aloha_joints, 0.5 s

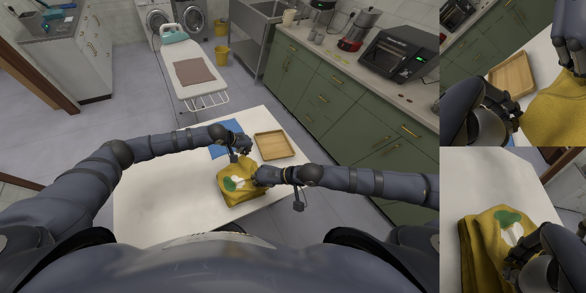R joints 53 70 -101 126 53 -23 -7, 322 -170 126, 5 5 -100, 32 95 7, 0, tips 17 45 122, 21 60 126, 4 56 125, -13 51 122, -28 53 109. L joints 55 17 -83 94 50 -47 10, 462 -106 154, 3 -8 -100, -38 92 -8, 0, tips 14 -50 121, 24 -57 126, 4 -52 124, -13 -49 122, -28 -50 109. Torso joints 845. Base. Head 0 57. Camera 120 0 743, 54 0 -84, 0 -100 0
[0.953, 0.305, -1.445, 1.635, 0.874, -0.813, 0.169, 0.00, 0.014, -0.050, 0.121, 0.024, -0.057, 0.126, 0.004, -0.052, 0.124, -0.013, -0.049, 0.122, -0.028, -0.050, 0.109, 0.929, 1.221, -1.755, 2.201, 0.926, -0.398, -0.127, 0.00, 0.017, 0.045, 0.122, 0.021, 0.060, 0.126, 0.004, 0.056, 0.125, -0.013, 0.051, 0.122, -0.028, 0.053, 0.109, 0.845, 0.000, 0.000, 0.000, 0.001, 0.999]

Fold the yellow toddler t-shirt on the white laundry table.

[0.985, 0.368, -1.428, 1.688, 0.928, -0.810, 0.144, 0.00, 0.019, -0.068, 0.111, 0.020, -0.039, 0.118, 0.004, -0.047, 0.121, -0.013, -0.049, 0.122, -0.028, -0.050, 0.109, 1.050, 1.189, -1.763, 2.281, 1.051, -0.573, -0.234, 0.00, 0.019, 0.067, 0.111, 0.020, 0.041, 0.119, 0.004, 0.049, 0.121, -0.013, 0.051, 0.122, -0.028, 0.054, 0.109, 0.845, 0.000, 0.000, 0.000, -0.002, 0.999]
